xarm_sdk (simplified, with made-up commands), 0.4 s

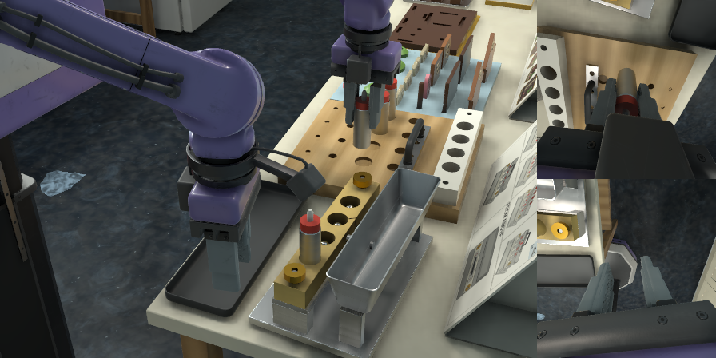R 521 -77 196, 0 1 -100, 36 -93 -1, 37. L 451 363 143, 0 0 -100, -98 -18 0, 27. Base. Camera 901 -550 724, -47 68 -57, 83 55 -3
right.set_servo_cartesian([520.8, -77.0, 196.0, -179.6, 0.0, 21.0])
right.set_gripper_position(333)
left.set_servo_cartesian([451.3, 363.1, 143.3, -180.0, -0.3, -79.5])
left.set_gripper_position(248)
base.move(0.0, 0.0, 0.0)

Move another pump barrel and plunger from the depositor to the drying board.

right.set_servo_cartesian([520.7, -77.2, 196.2, -179.6, 0.0, 21.0])
left.set_servo_cartesian([426.7, 450.8, 100.4, -179.8, -0.1, -78.0])
left.set_gripper_position(0)
